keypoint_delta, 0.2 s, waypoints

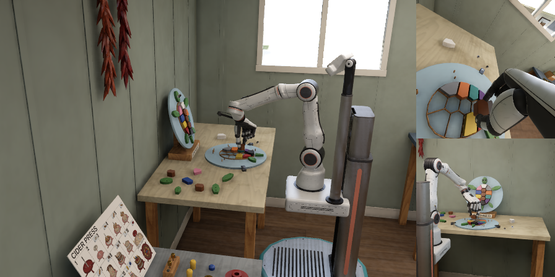R 208 938 2433, -1 100 -1, 54 2 84, 22, tips 22 37 176, 22 97 178, 9 64 89, -15 61 79, -31 59 72. Base. Camera 1032, 0 35 94, 100 -1 0

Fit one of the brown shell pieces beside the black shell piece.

R516511514508502516495500489t501516496i502484496m500500501r500500500l501500500 B500500500
